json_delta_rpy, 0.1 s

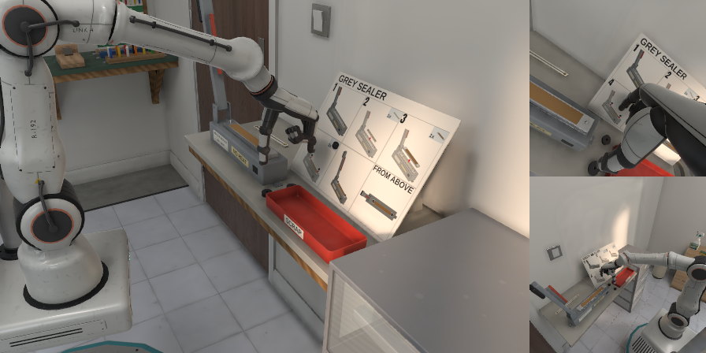R 610 148 104, 1 1 -100, 98 20 1, 82, tips 21 -4 176, 22 135 178, 9 62 106, -14 57 94, -30 55 84. Base. Camera 255 -848 592, 25 85 -47, 96 -28 0

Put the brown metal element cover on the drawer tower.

{"arm": {"position": {"x": -2.8, "y": 8.4, "z": 0.8}, "grip": 0.48, "thumb": {"thumb_x": 0.1, "thumb_y": 4.4, "thumb_z": -0.1}, "index": {"index_x": 0.0, "index_y": -4.0, "index_z": 0.2}}}
